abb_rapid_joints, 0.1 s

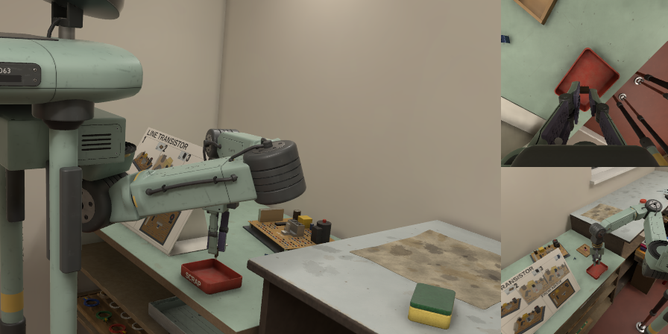R joints 64 107 -80 137 -71 84 -53, 542 44 92, -1 0 -100, -81 -59 1, 15. Torso joints 596. Base. Camera -255 -1034 595, 62 75 -22, 78 -62 8
MoveAbsJ [63.5,106.6,-80.5,136.6,-71.3,84.4,-52.6], vmax, fine, tool0;
g_MoveTo 14.9;
Set_torso [595.7];
Set_base [0.0,0.0,0.0];

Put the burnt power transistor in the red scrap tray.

MoveAbsJ [62.8,104.9,-85.6,137.9,-76.5,81.8,-51.4], vmax, fine, tool0;
g_MoveTo 0.0;
Set_base [-0.1,0.0,0.0];
